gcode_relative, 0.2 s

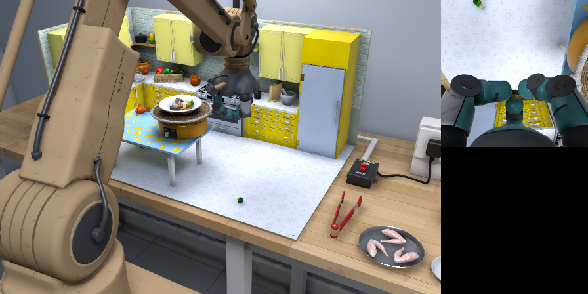R 634 72 180, -2 1 -100, 60 80 0, 13, tips 0 -15 108, 15 8 111, -16 9 111. Camera -233 -393 615, 76 45 -47, 50 -87 -2

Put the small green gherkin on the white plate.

G91 G1 X-3.5 Y13.1 Z42.9 A0.0 B0.1 C-8.1 S0.0
